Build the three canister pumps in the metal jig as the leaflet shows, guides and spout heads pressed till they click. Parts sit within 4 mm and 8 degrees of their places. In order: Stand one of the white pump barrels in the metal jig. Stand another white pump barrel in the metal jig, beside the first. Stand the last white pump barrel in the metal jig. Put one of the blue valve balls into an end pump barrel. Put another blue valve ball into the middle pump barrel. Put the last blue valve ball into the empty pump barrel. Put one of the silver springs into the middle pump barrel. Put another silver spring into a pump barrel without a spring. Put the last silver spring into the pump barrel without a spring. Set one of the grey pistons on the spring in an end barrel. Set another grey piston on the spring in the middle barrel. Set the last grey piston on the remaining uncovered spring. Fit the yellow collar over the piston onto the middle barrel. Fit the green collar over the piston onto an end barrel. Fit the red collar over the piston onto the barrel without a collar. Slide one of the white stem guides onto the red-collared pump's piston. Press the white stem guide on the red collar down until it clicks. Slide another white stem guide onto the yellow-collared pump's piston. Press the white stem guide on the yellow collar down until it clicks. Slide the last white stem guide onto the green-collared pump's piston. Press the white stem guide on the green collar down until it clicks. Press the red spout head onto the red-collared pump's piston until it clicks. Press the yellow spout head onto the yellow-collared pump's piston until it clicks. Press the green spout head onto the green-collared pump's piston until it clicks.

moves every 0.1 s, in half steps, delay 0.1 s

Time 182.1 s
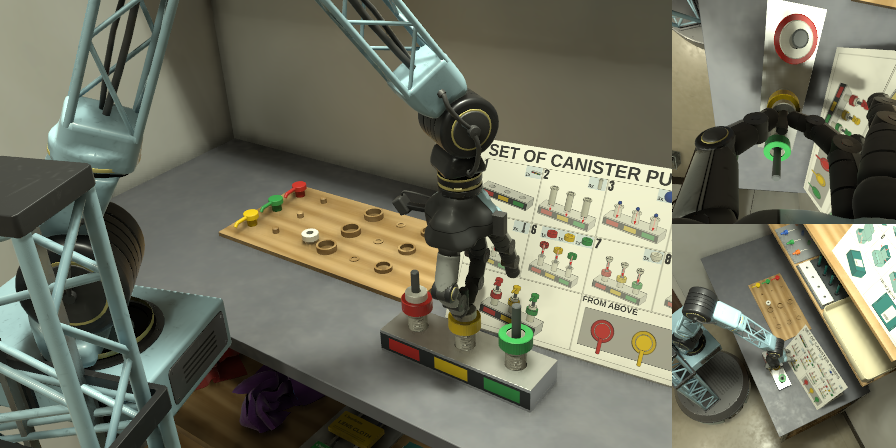C528 R531663491501600501557498582008t500482675i530605672m500513675r470603672e458507469

R498496499
Rt500499500
Rt500499500m500501500
hold
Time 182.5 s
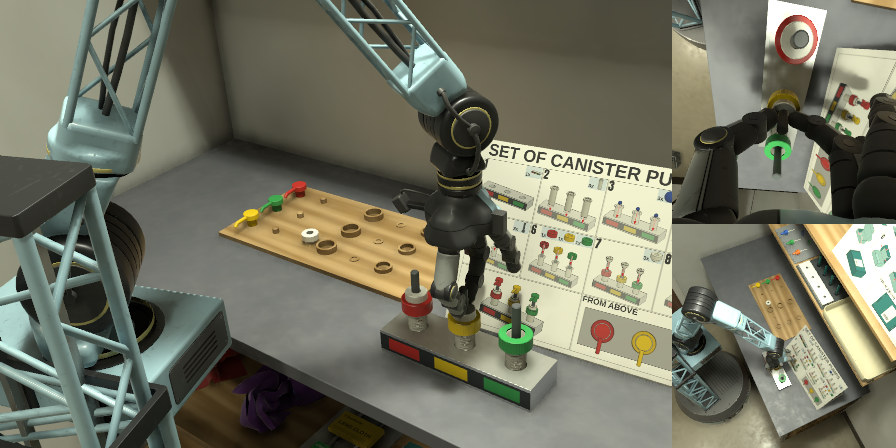C528 R531662491501600501557498582011t500480675i530608670m500515675r470607670e458507469

R502498501
R502488501t500496500i500501499m500504500r500501500
R502474501t500490500i500509494m500510502r500509494
R500446500t500487501i500511492m500515503r500512492
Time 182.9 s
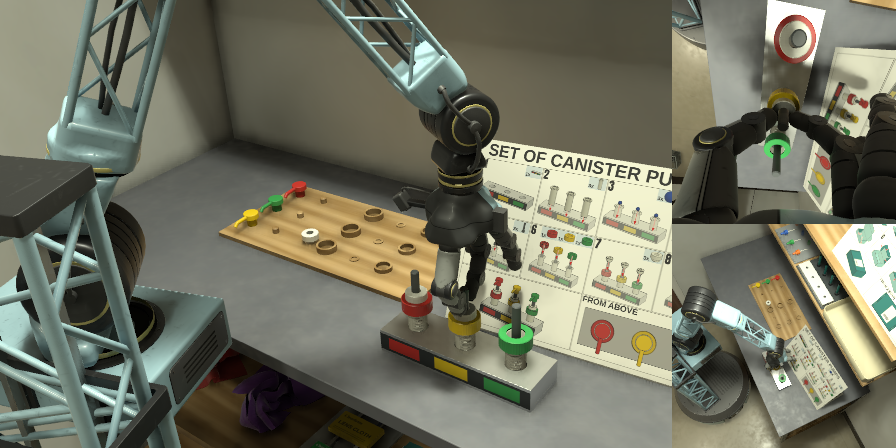C528 R531660491501600501557498582019t500476675i530609669m500519675r470609668e456506469

R497424501t500488501i500511491m500514503r500513491
R493410503i500509492r500509493
R484412506t500495500i500507494r500505495
R454442515m500503500r500503497
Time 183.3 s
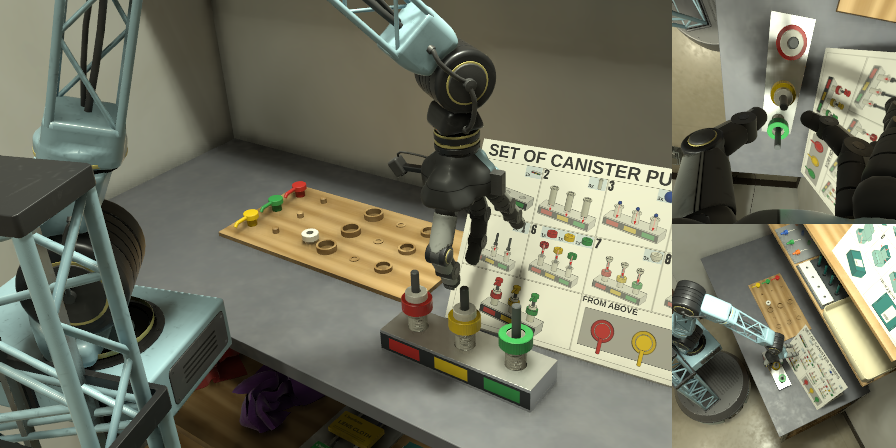C528 R530644492502600501557498582043t500465676i530622659m500532678r470622659e443501468

R418476527499498502500i500503498
R393506535
R390520540499496502500
R399530548
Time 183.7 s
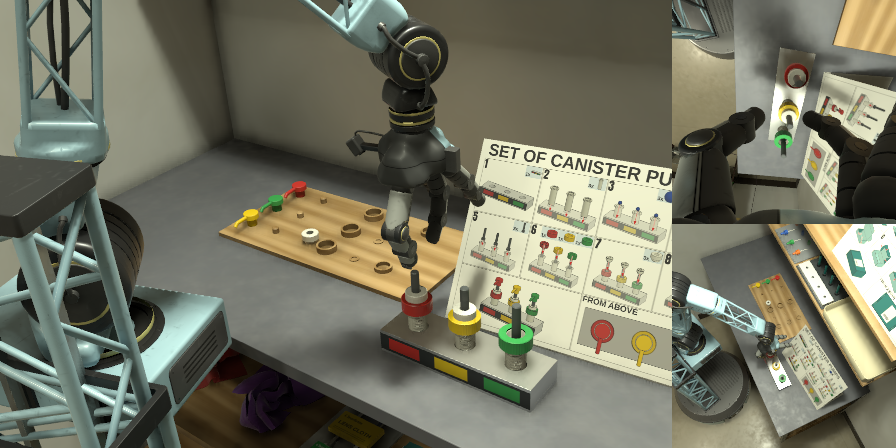C528 R511642498502600501556498583047t500464676i530625657m500534678r470624657e428498469

R410534560501498503500
R424536579501498503500
R435540589501496503500
R446540596
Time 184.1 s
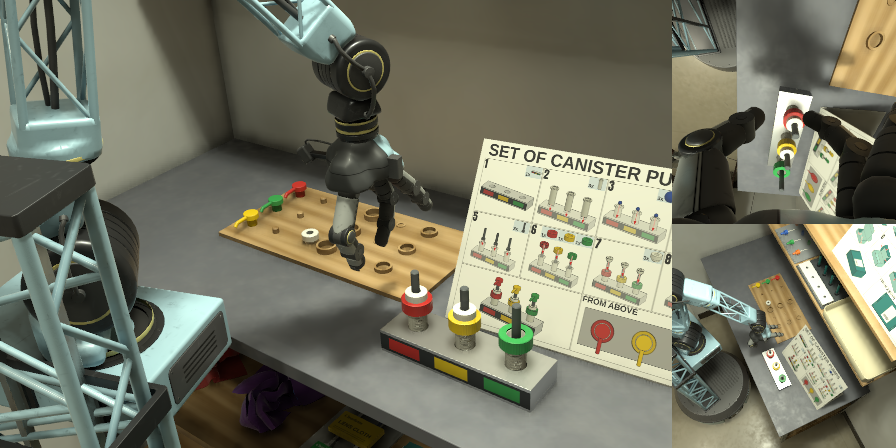C528 R495650513501600500554499584047t500464676i530624657m500534678r470624657e426498471

R453538601
R458538604502498501500e555512533
R463538607502496501500
R467538605
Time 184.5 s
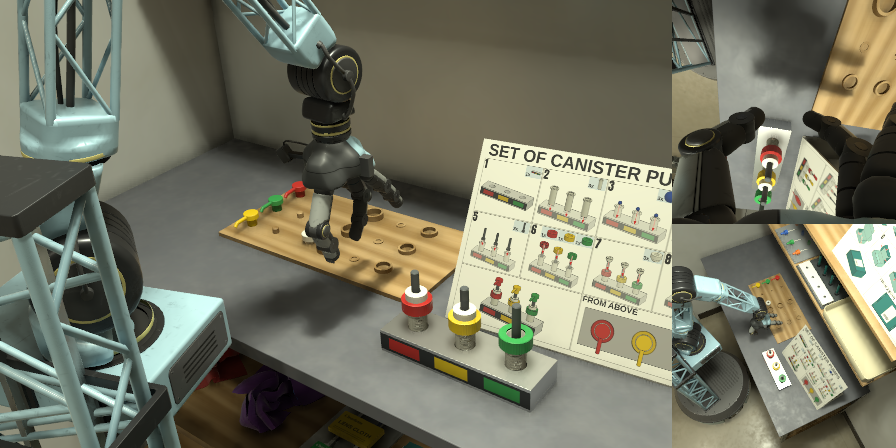C528 R486657533501600500553500585047t500464676i530624657m500534678r470624657e436500479

R468538606
R469538609501496498500
R470538607
R470538607
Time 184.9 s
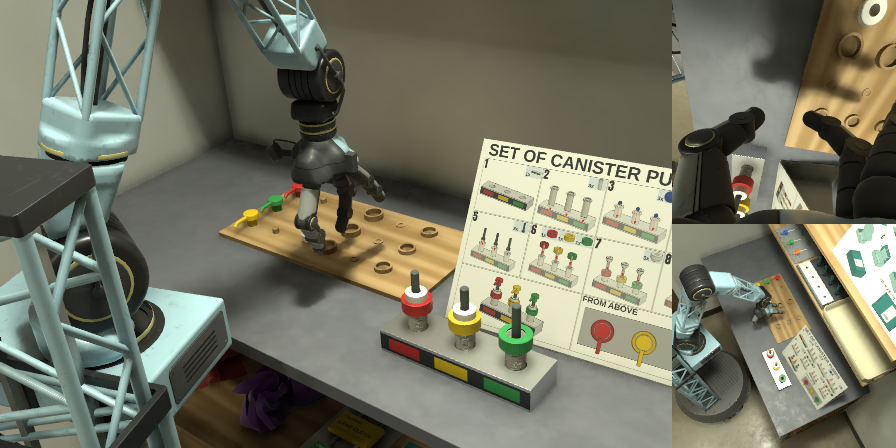C528 R480665555501600499551500586047t500464676i530624657m500534678r470624657e447506492

R470538607502498501500
R470538607502496501500
R471538606
R470536600e523540575
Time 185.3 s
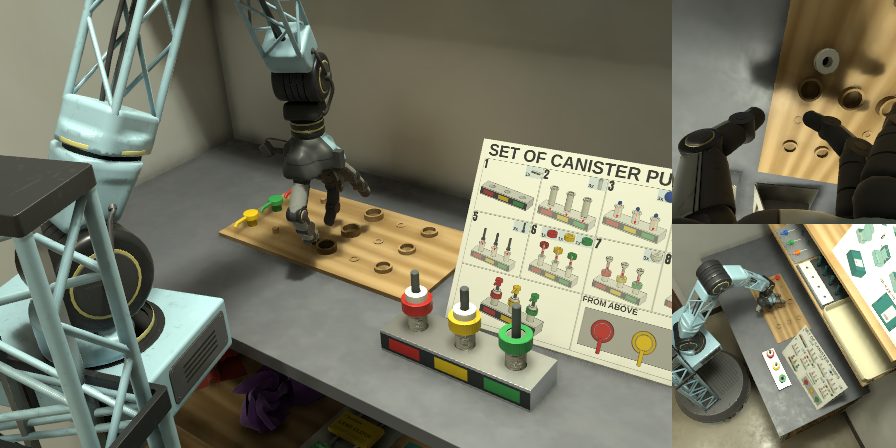C528 R474672576500600499549501587047t500464676i530624657m500534678r470624657e453513509

R474532591501498498500e518538567
R481524569e510530550
R488514544503498499500e502520533
R494506520
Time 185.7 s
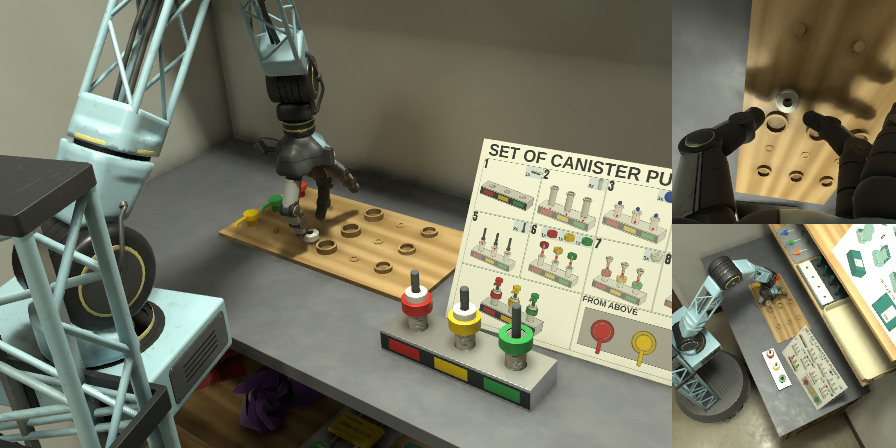C528 R470678591500600499549501587047t500464676i530624657m500534678r470624657e456520520

hold
hold
hold
R500500500
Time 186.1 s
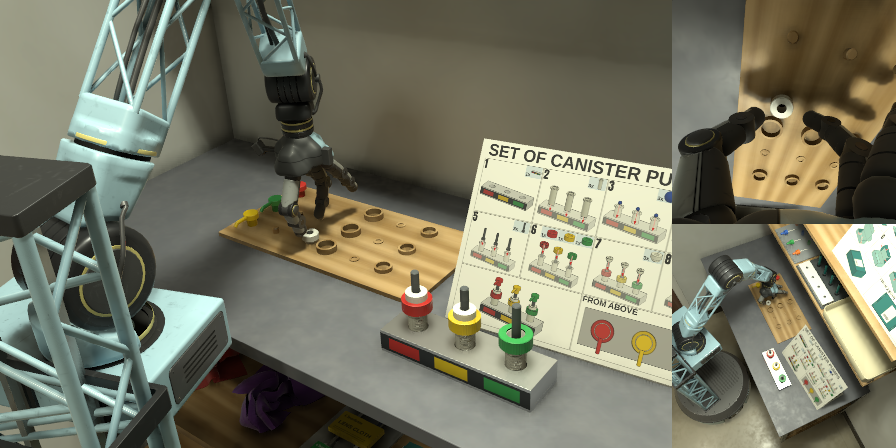C528 R470678592500600500548500588047t500464676i530624657m500534678r470624657e456520521

R500504500
R497512498
R498520496
R498528496
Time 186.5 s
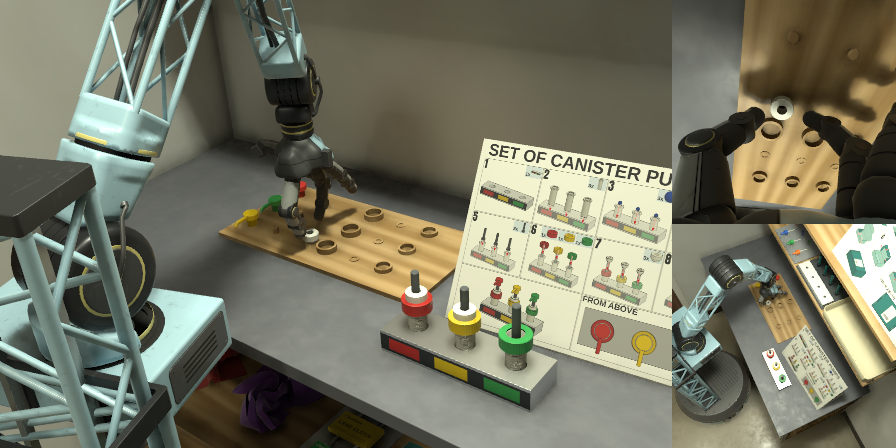C528 R469680592500600500548500587047t500464676i530624657m500534678r470624657e456521522

R498528499t500503500m500497500
R498524499t500505500m500495500
R498516499
Rt500505500m500495500
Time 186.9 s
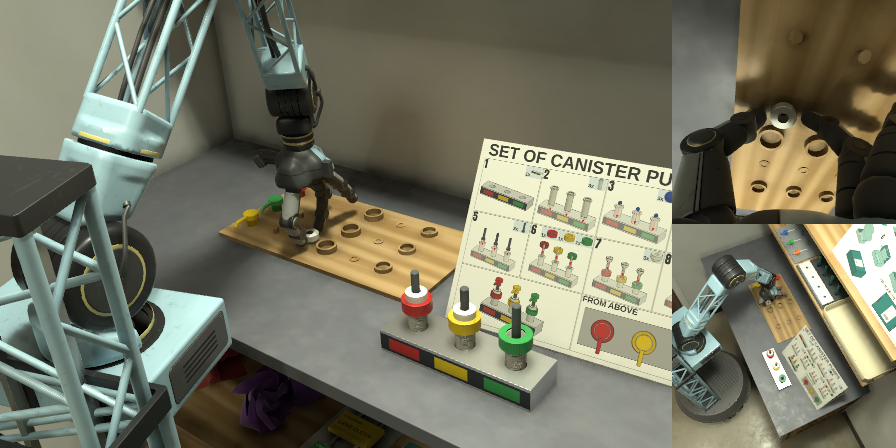C528 R469685591500600500548500588039t500467676i530624657m500530678r470624657e457523525

Rt500505500m500495500
R500500500t500505500m500495500
Rt500505500m500495500
Rt500501500m500495500
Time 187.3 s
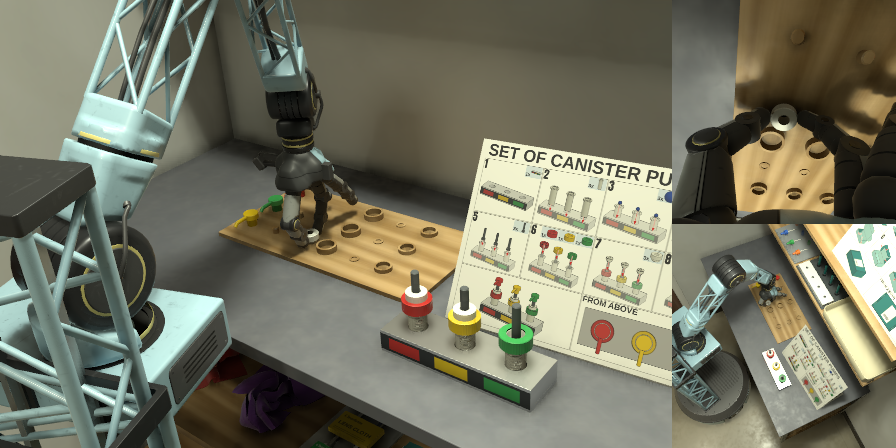C528 R469685591500600500548500587030t500472676i530624657m500526678r470624657e457523525

Rt500504499i500499500m500493498r500499501
Rt500509497i500496503m500486495r500494505
Rt500515495i500492506m500479492r500493506
R500498500i500493506r500492506
R500488500t500515495i500495504m500479492r500492506
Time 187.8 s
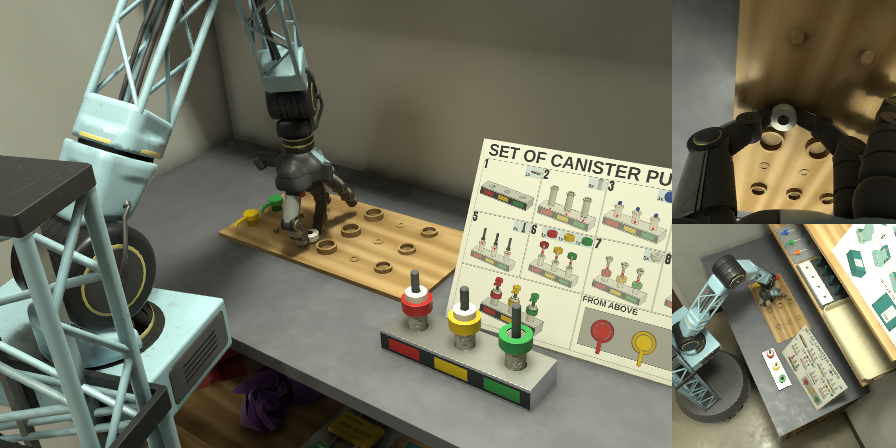C528 R469685591500600500548500587027t500473675i530614666m500524678r470619661e457523525

R501474498i500497502r500492506
R512458479500496500500i500497502r500492505
R525446454500494500500i500497502r500492505
R542446429500492500500i500497502r500492505
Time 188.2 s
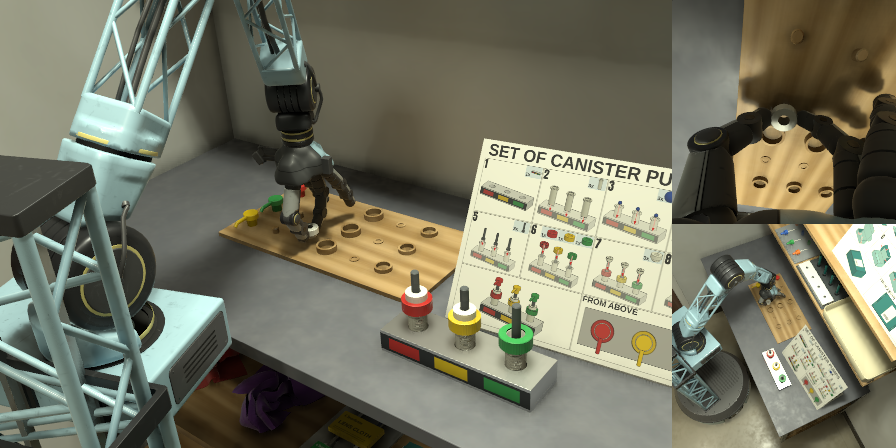C528 R470679589500600500547500588027t500474675i530609669m500524678r470609668e456519518

R552450414499492502500r500492505
R554456406499492502500r500492505
R555456405499492502500r500492504
R554458404500492500500
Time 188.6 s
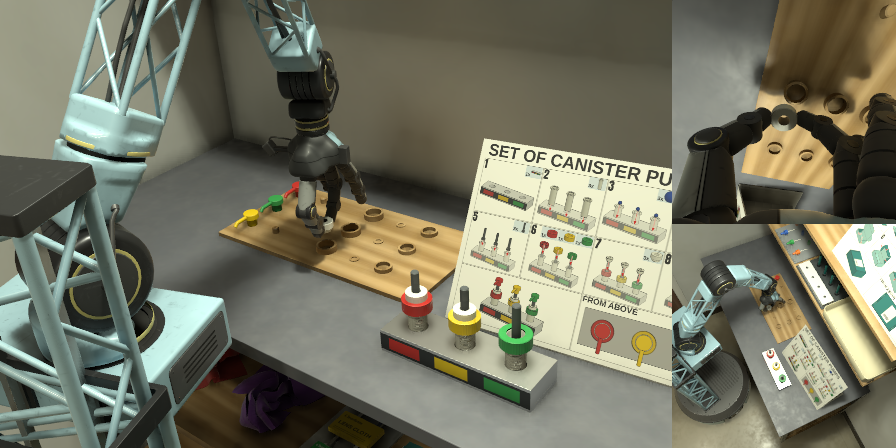C528 R480669572500600501542499591027t500474675i530607671m500524678r470600674e455511501

R555460405500492500500
R557460403499492502500
R558460404499492502500
R558462404497492501500
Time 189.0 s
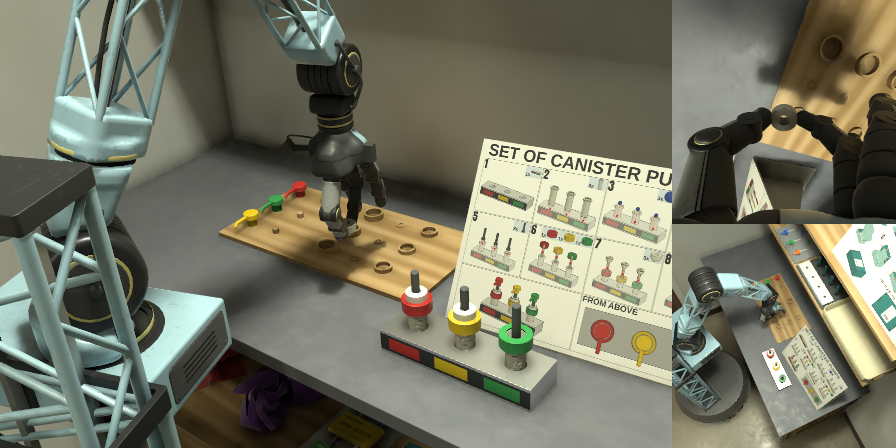C528 R491661552500600501536499593027t500474675i530607671m500524678r470596676e450505486

R560464405498492499500
R563464408498490499500
R564468406500490500500e486490452
R566470407500486500500
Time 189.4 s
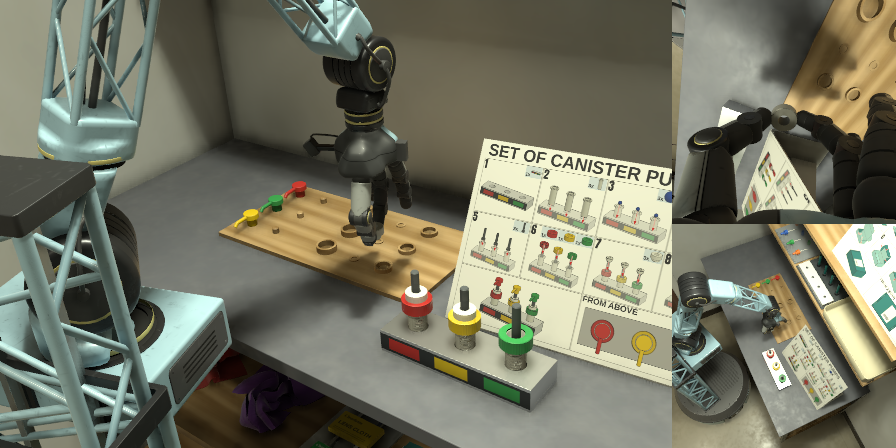C528 R503654533500600501530499595027t500474675i530607671m500524678r470596676e445502476

R569472406500482500500
R572476409498480499500
R574480410498480499500
R577486409497484501500
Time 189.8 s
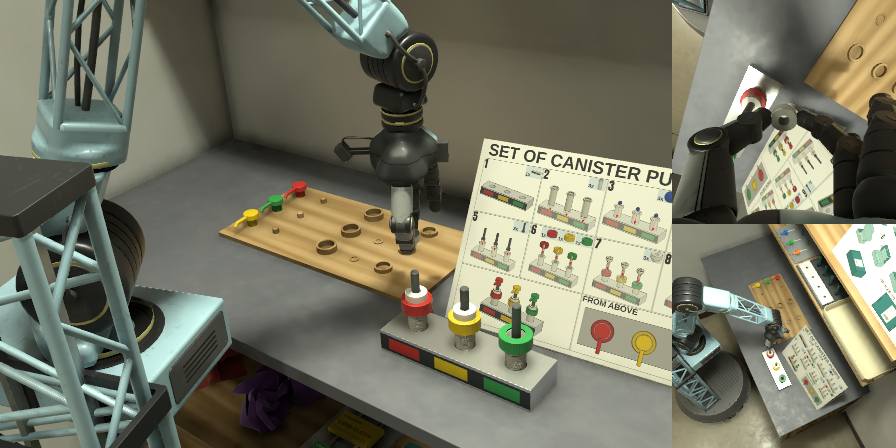C528 R517649515500600502518498598027t500474675i530607671m500524678r470596676e446502469

R579488413498488499500
R580494414498494499500
R581498417
R580500421
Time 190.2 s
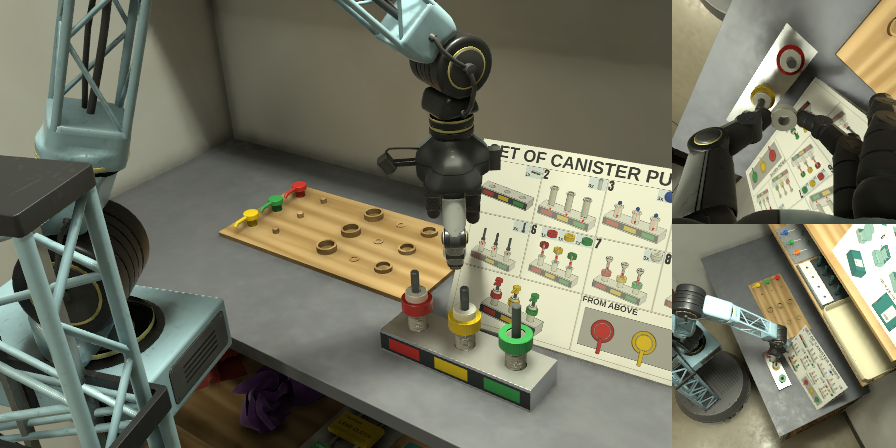C528 R533647497500600502510498599027t500474675i530607671m500524678r470596676e452504464

R574502431e547520469
R557502449e536516474
R537502465
R517502485
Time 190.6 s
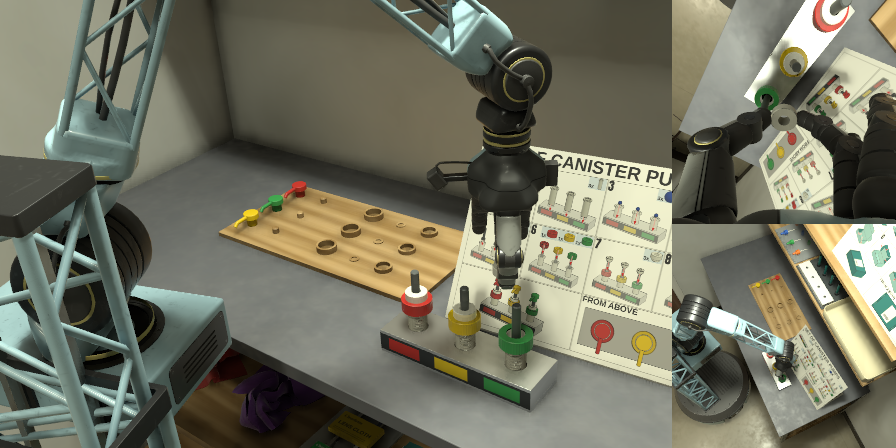C528 R547647484500600501510499599027t500474675i530607671m500524678r470596676e460508458

hold
hold
hold
hold
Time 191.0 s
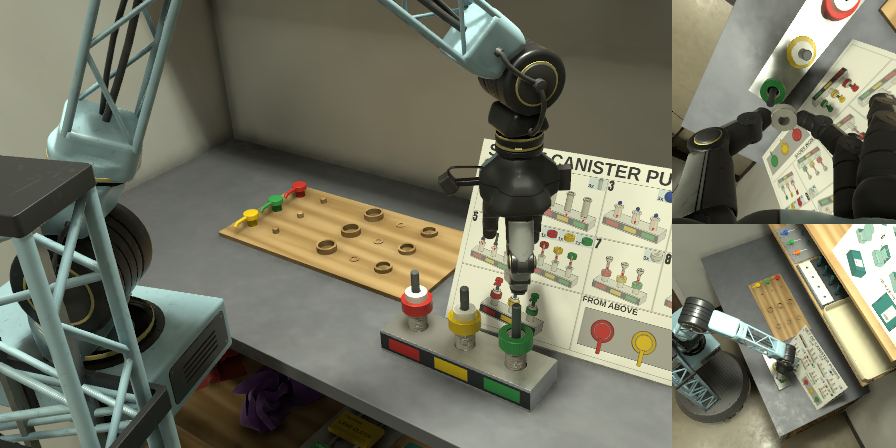C528 R548647483500600501511499599027t500474675i530607671m500524678r470596676e461508458

R498502492
R498508484
R497514476
R495520475
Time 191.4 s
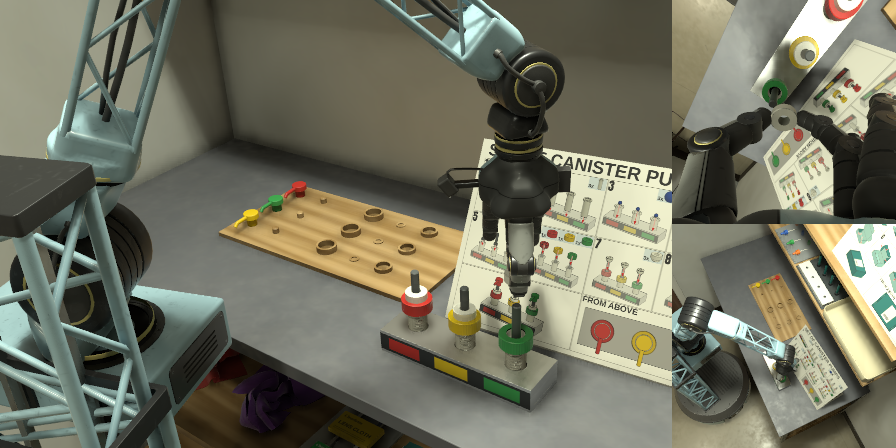C528 R548648481501600501511499599027t500474675i530607671m500524678r470596676e461508458

R496520481
R497518491
R499518497
R500520500
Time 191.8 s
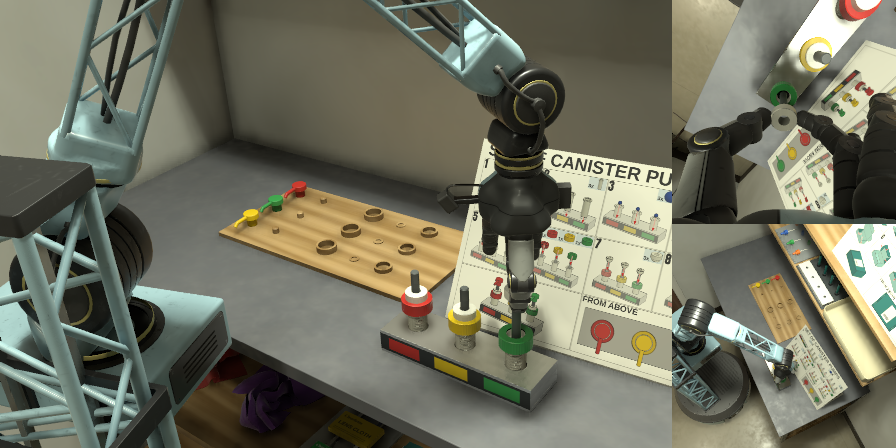C528 R547652478500600501511499599027t500474675i530607671m500524678r470596676e462509457

R500530500
R500538500
R497544501
R499542502
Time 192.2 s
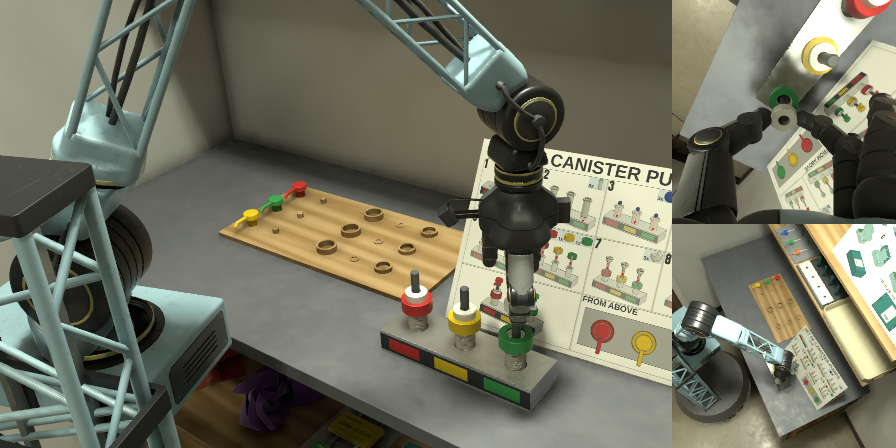C528 R547658478500600501511499599027t500474675i530607671m500524678r470596676e467511457

R499532502
R500520500
R498510499
hold
